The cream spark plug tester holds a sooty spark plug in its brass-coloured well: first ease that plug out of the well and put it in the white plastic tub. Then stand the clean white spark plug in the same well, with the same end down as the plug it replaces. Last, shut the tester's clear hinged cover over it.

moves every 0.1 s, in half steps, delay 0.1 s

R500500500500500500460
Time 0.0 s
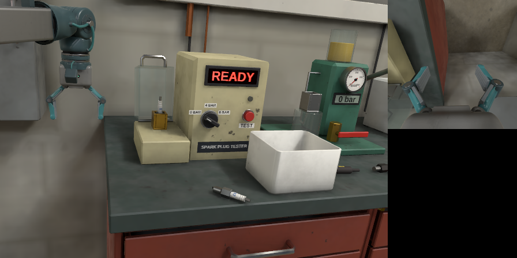C517 R430557449500600500403500474096e422501426

R502500499499498498460
R504498500499492494460
R507494501500484488460
R512492500499478482460
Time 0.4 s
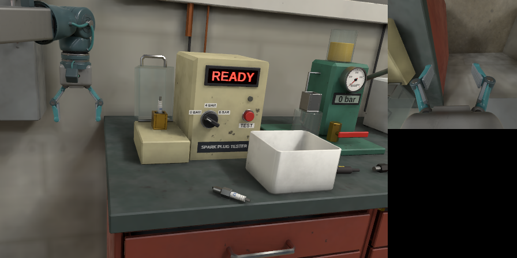C517 R431556449501600500404501473082e421501426

R514490501499472478472
R518490499496468472500
R519488501497466470500
R521486500496464468500
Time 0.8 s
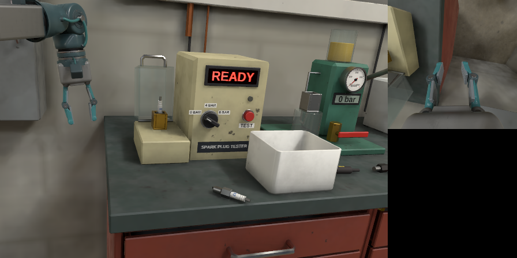C517 R433555449516599500411514456040e417500426

R519486501494466469500
R519486501494466469500
R521488500494466469500
R521486500493466467500
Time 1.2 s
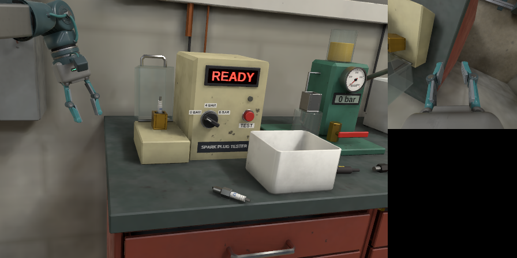C517 R437552449534594502427527438040e411500425

R519486501490468466500
R519486501490468466500
R519488501490470466500
R520486498490470466500
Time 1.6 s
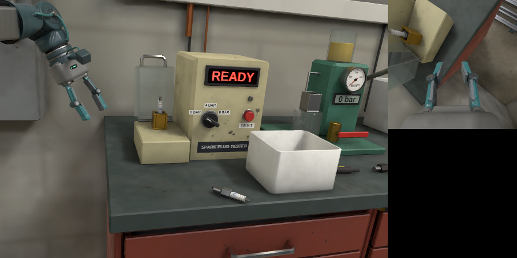C517 R440550449551586505447536423040e406502423

R518486499490470466500
R519486501488470466500
R519486501488470466500
R519486501488472466500
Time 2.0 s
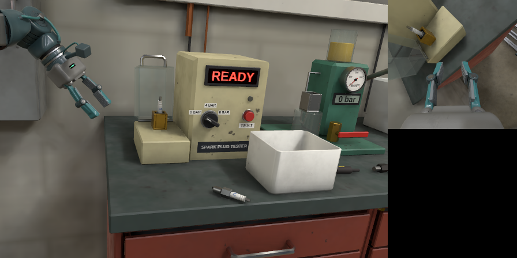C517 R443548449564576510467539414040e401505420

R517486502488472466500
R517486502487472464500
R517484502487472464500
R519484501487472464500
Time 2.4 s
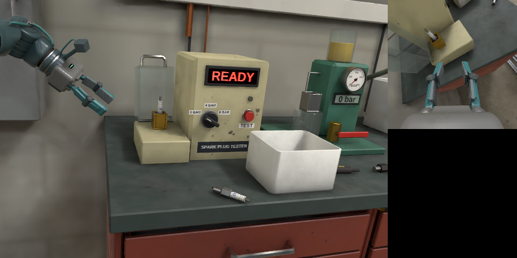C517 R447545450578561517493535407040e398510416

R519486501487472464500
R517486502487474464500
R516486500485474465500
R516486500485474465500
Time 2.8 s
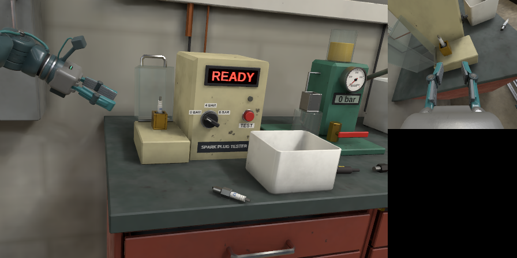C517 R450542450585545526515526405040e396515411

R516484500485474465500
R517484502485474465500
R518488504484474468500
R521490504485476469500
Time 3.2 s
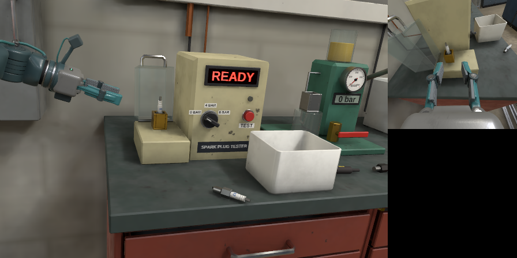C517 R453540450589530536534511407040e397520406

R527494508489484476500
R532500512494492485500
R528504514
hold
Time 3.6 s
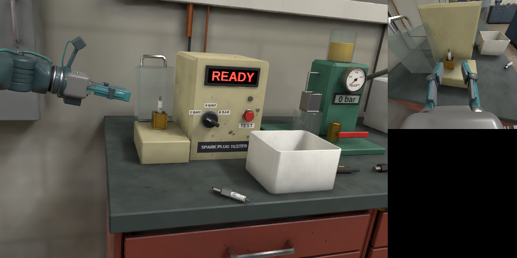C517 R458539451588521542543500410040e400524403

hold
R502500499
hold
hold
R506504506
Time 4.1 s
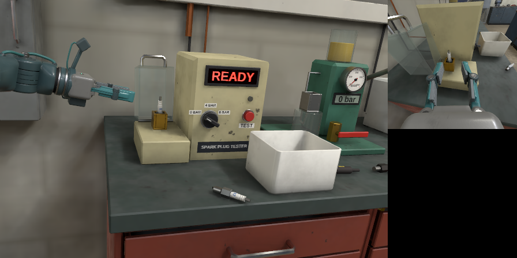C517 R459539452588521542543500410040e402525404

R512508514
R525516525
R539524537500502500500
R554528543
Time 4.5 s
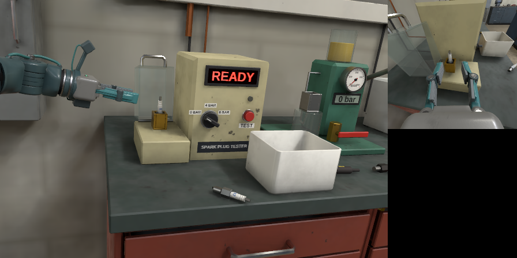C517 R462541455588521542543500410040e404526406

R565528546
R566524541
R559518531
R545512523
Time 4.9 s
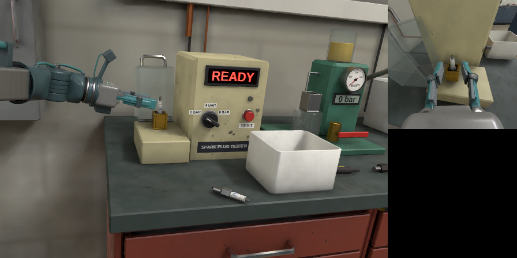C517 R473546462589521541542500409040e413530414

R534508515
R522504511
hold
hold
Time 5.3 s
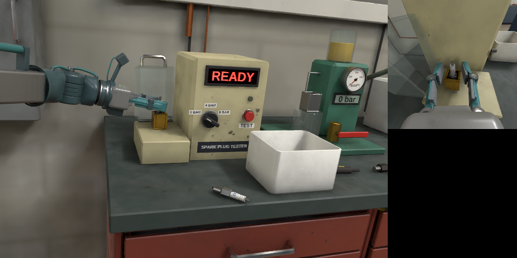C517 R479547465589521541542500409040e419532418

R500500500500500500460
hold
hold
hold
hold
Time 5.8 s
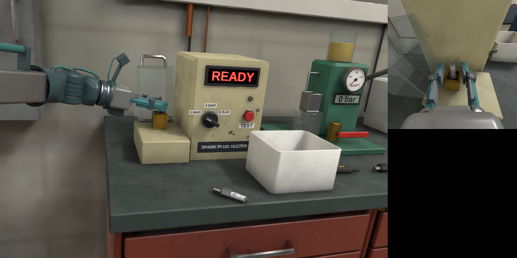C517 R479547465589521541542500409030e420532418

hold
hold
hold
R500486500
R500470500
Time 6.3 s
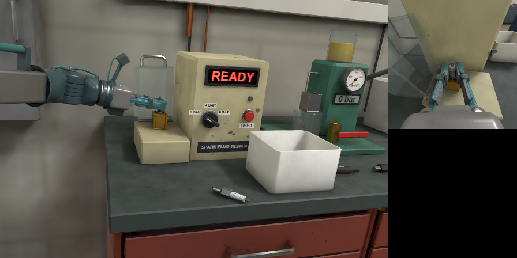C517 R479547465589521541542500409015e420532418

R500454500
R500446500
R502436499
R505432493501502502500
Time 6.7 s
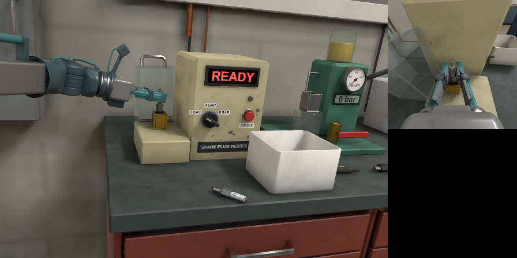C517 R479541465589521541542500409015e420526418

R515446466500508512500
R529466438497516523500
R540484416493522532500
R546496406490524535500
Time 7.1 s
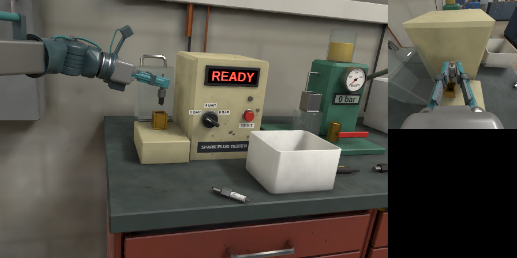C517 R481531460589526538538502408015e421515415

R550500405490522540500
R557504406489520541500
R572504411490520543500
R587508419491520542500
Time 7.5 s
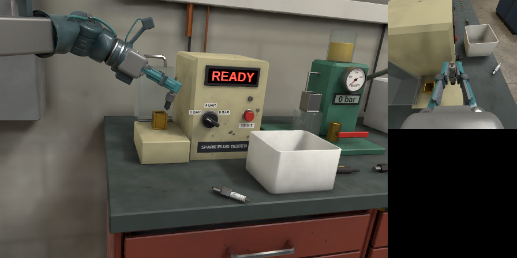C517 R490531444584548524525504403015e431504408

R603510430493520541500
R614510442493520541500
R619510454494518542500
R617510464495516544500
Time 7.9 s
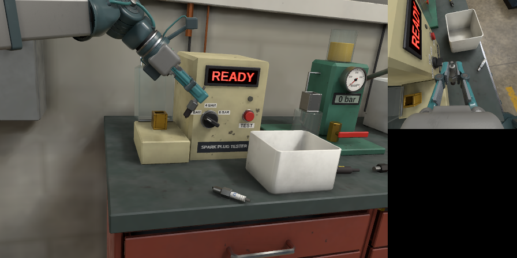C517 R506532431572568512512505401015e451496403

R608510476495512544500
R601508487498508545500
R594510495499504547500
R591508499499504547500
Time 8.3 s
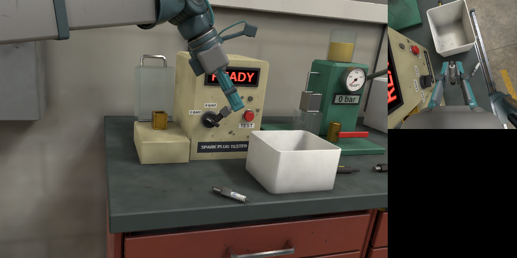C517 R523534426555584506504504400015e479489404

R592508501499504547500
R593506503499504547500
R595504506499504547500
R597504510499504547500
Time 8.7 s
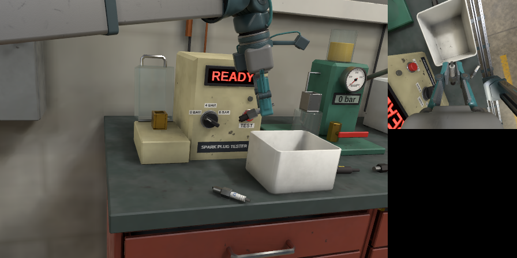C517 R542536425526597504500504400015e508484406

R595502513497504543500
R588504514495504540500
R565512509495504528500
R537522504496502518500
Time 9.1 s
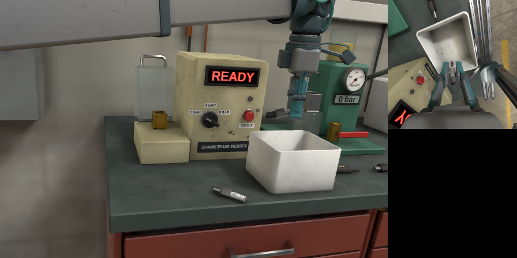C517 R556536427503600503496503400015e539483411

R514520501498502508500
hold
hold
hold
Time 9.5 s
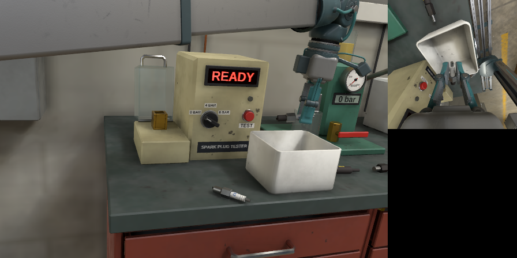C517 R563539428491600501495500400015e548485413

R498516501
R501538502
R501570502
R502596503
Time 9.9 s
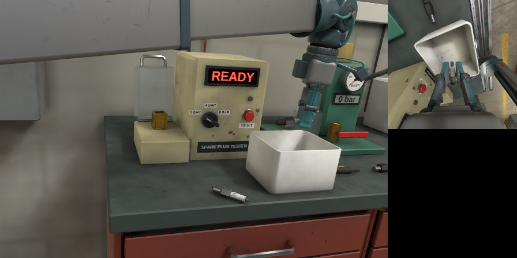C517 R563543428491600500495500400015e548488413

R501614502
R501614502
R501598502
R501576502
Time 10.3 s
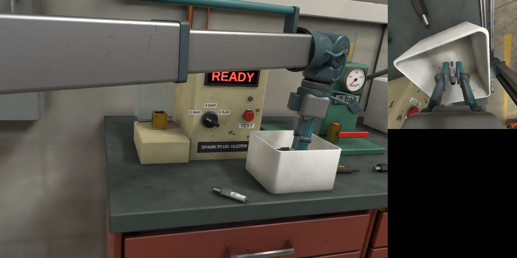C517 R563562428491600500495500400015e548504413

R501556502
R500542500500500500525
R500526500
R500512500
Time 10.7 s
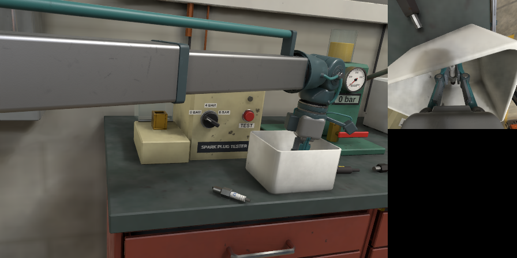C517 R563571428491600500495500400015e548514413

hold
hold
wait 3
R500484500
R500464500
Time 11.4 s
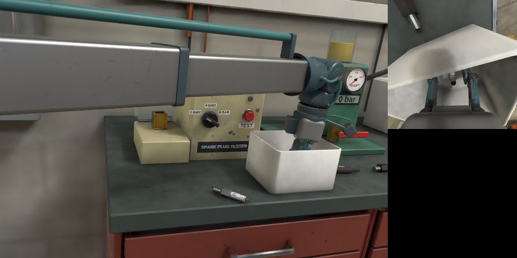C517 R563573428491600500495500400040e548516413

R500434500500504500500
R499412498500510500500
R500392500500516500500
R495382496500522500500
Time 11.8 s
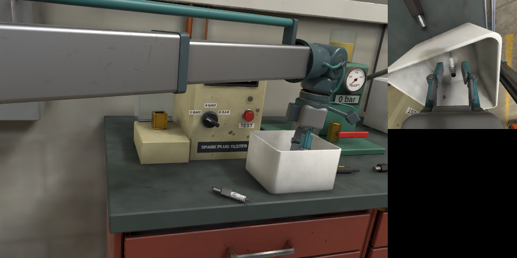C517 R563564428491600501493500400040e548507413

R475396480500524500500
R450420457500528500500
R427458436500528500500
R412486421500528500500
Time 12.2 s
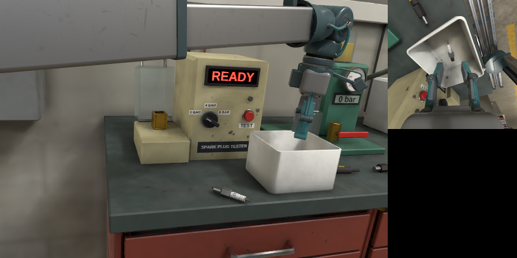C517 R560545425492600502479500402040e544491410

R406510415501528502500
R407522412501528502500
R410530413500526500500
R413538416498524501500
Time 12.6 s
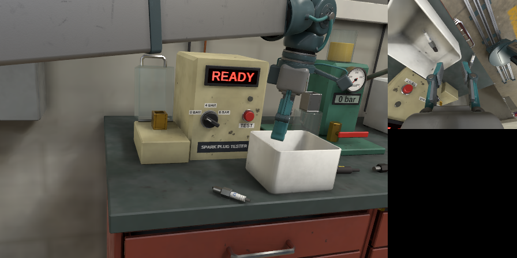C517 R544545411492600504462501407040e528491395

R424548430498520501500
R440556447498516501500
R463556470500510500500
R481546487
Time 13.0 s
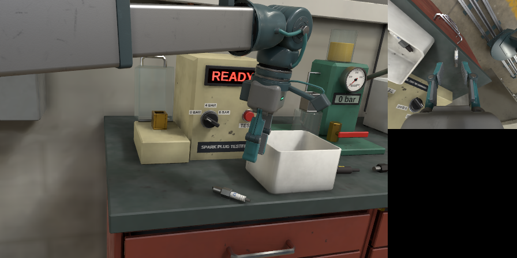C517 R530553399492600504450500413040e514498382

R495530498
R500514500
hold
hold
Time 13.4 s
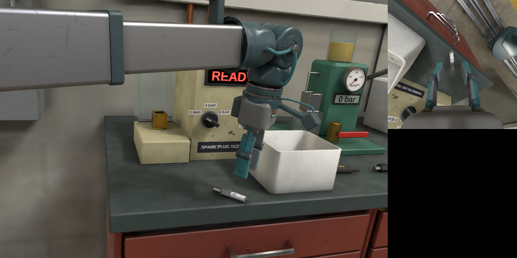C517 R528559397493600505449500414040e511503380

R500512500
R499528503
R498548505
R497562506500498500500
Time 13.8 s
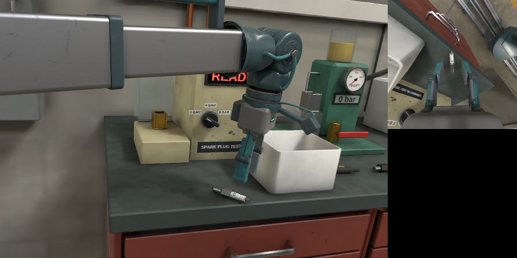C517 R528562397493600505449500414040e512505380

R496562505
R497552504
R498540501
R498530501
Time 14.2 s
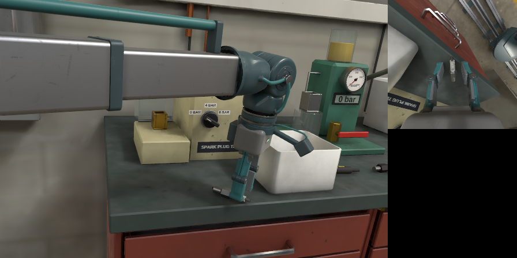C517 R527572398492600505449500414040e511514381

R498520501
hold
hold
R500500500500500500460
